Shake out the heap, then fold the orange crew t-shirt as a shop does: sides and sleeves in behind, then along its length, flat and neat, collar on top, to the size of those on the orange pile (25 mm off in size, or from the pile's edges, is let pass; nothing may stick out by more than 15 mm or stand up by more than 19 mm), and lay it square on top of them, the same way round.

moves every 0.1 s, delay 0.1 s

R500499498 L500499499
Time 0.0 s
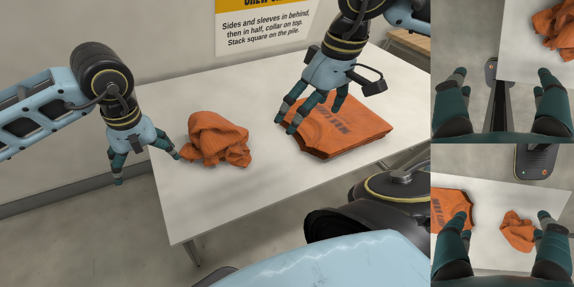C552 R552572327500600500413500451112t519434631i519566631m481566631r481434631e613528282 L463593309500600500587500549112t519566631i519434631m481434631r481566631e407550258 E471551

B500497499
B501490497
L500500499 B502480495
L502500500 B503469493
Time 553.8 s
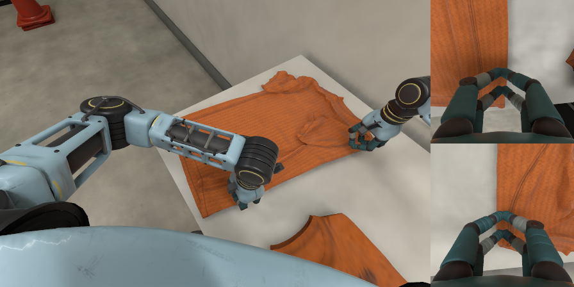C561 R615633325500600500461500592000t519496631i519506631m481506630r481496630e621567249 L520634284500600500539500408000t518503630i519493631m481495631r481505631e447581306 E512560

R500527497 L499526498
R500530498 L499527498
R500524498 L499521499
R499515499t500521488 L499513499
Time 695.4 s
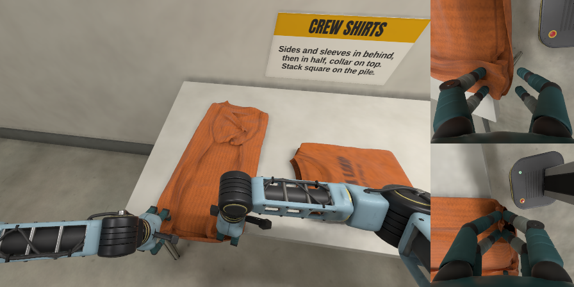C549 R512643292500600499473499404000t518492631i519507632m481505631r481492631e587586280 L460651296508593535479536409048t518531631i519467631m481469631r481531631e385576261 E506549

L501499503t500495500i500505500m500505500r500495500
L501499503t500494500i500505500m500505500r500494500
L501499503t500494500i500505500m500505500r500494500
L501498503t500494500i500505500m500505500r500494500
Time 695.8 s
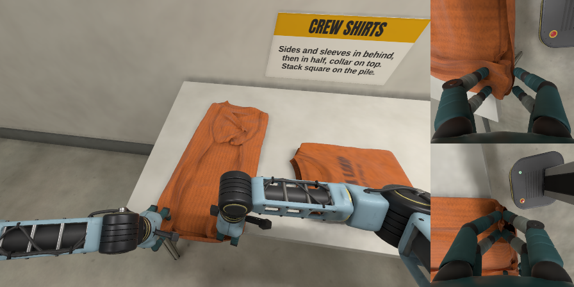C549 R512643292500600499473499404000t518492631i519507632m481505631r481492631e587586280 L461650297508593535479536409036t518524631i519471631m481474631r481525631e385576262 E506549

L502498502t500494500i500505500m500505500r500494500
L502498502t500494500i500505500m500505500r500494500
L502499502t500494500i500505500m500505500r500494500
L501499502t500494500i500505500m500505500r500494500
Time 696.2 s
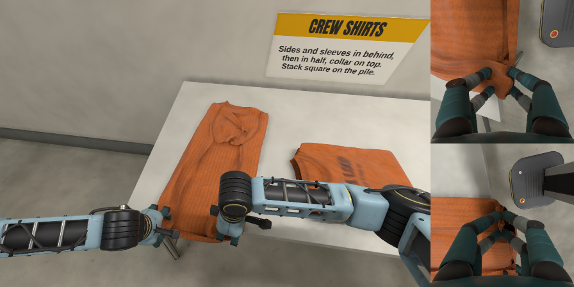C549 R512643292500600499473499404000t518492631i519507632m481505631r481492631e587586280 L461650298508593535479536409024t518517631i519476631m481480631r481518631e386577262 E506549

L501498502t500494500i500505500m500505500r500494500
L501498503t500494500i500505500m500505500r500494500
L501498503t500494500i500505500m500505500r500494500
L501498503t500494500i500505500m500505500r500494500
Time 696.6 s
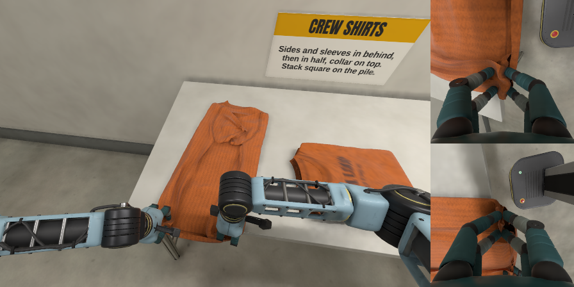C549 R512643292500600499473499404000t518492631i519507632m481505631r481492631e587586280 L461649299508593535479536409013t518510631i519480631m481485631r481512631e386577263 E506549

L501498503t500494500i500506500m500506500r500494500
Lt500494500i500506500m500506500r500494500
L501499502t500495499i500507499m500506499r500494499
Li500508499m500508499r500493499
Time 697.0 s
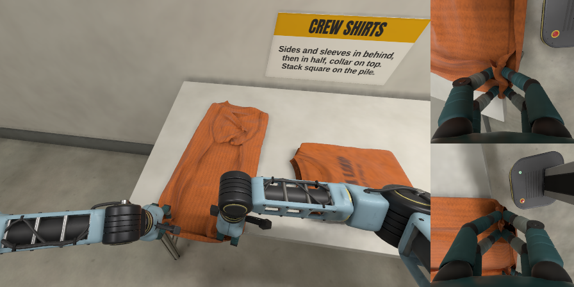C549 R512643292500600499473499404000t518492631i519507632m481505631r481492631e588586280 L461649300508593535479536409005t518504632i519483632m481489632r481507632e386577263 E506549

L501500500i500504499m500509499r500496499
Lt500490495i500514494m500514493r500486493
Lt500482490i500526487m500526485r500474484
Lt500477485i500536479m500534476r500465475
Lr500466476
Li500535480m500534477
hold
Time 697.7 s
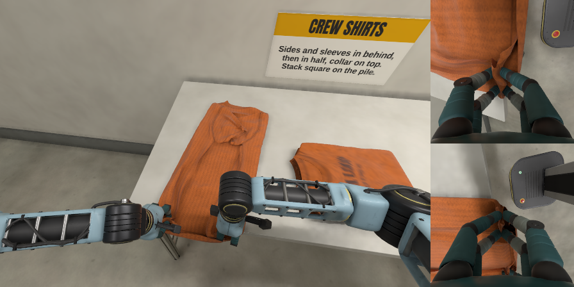C549 R512643292500600499473499404000t518492631i519507632m481505631r481492631e587586280 L461648301508593535480536409001t518502631i519485632m481490633r481506632e386577263 E506549

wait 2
R501496500 L501495500499500500500
R501492500 L501489500497500501500
R501486501 L501481502495501502500
R501482502 L502475503493501502500t500479487
R502479503 L502471505492501502500
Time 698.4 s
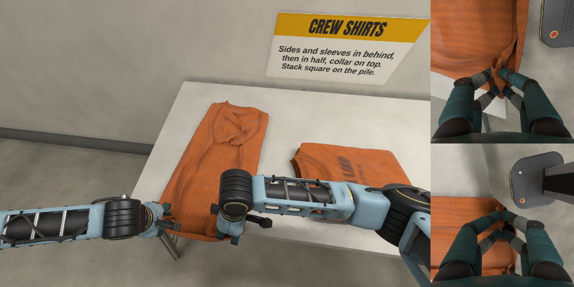C549 R512641293500600499473500404000t518492631i519507632m481505631r481492631e588585281 L462646301507594533479533408000t518501631i519485632m481490633r481506632e386576264 E506549

R502478504 L503470505491501502500
R502479504 L503471506492501502500
R503479506 L503472507492501502500
R503479507 L503474508494501502500
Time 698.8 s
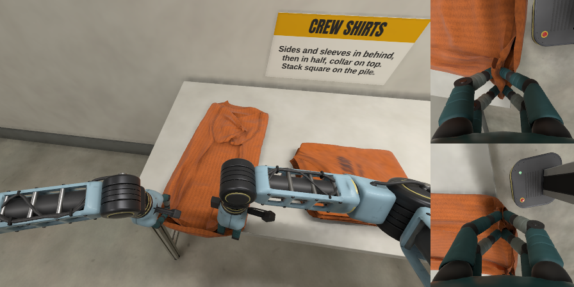C549 R513634294500600499473500404000t518493631i519507632m481504631r481492631e588582282 L462636303506597524477524406000t518501631i519485632m481490633r481506633e387573267 E506549

R503480508 L504475510495501502500
R504479510 L504475512495501502500
R504480511 L504476514495501501500
R505480513 L504476515495501501500e509493517
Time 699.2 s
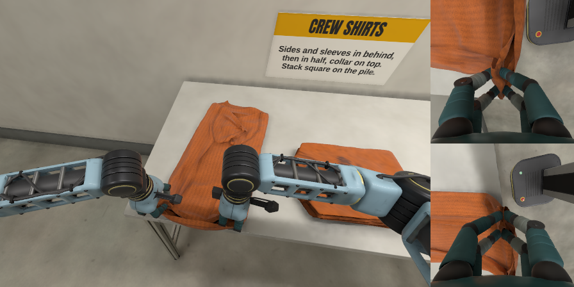C549 R514627297500600500473500404000t518494631i519508632m481504631r481492631e588579283 L463628306504598517476517404000t518501631i519485632m481490633r481506633e389572272 E506549

R505480514 L505477516496501501500e510494517
R505480516 L505477518496501501500
R506480518 L505478520496501501500
R506480519 L506479522496500501500
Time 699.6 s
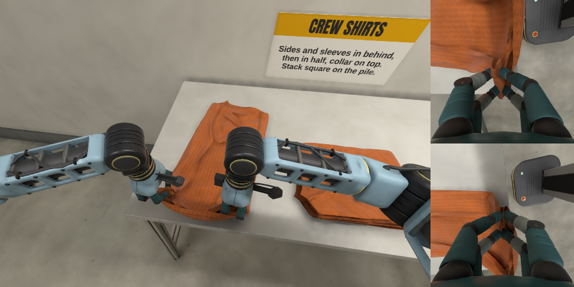C549 R515620302500600499473499404000t518494631i519508632m481504631r481492631e589576285 L464620311503599512475512404000t518501631i519485632m481490632r481506633e392571277 E506549

R507481520 L506480524496500502500
R507481522e500483506 L506480525496501502500
R508481523e501478507 L506481526496501502500
R508481525e500477507 L507482527496501501500
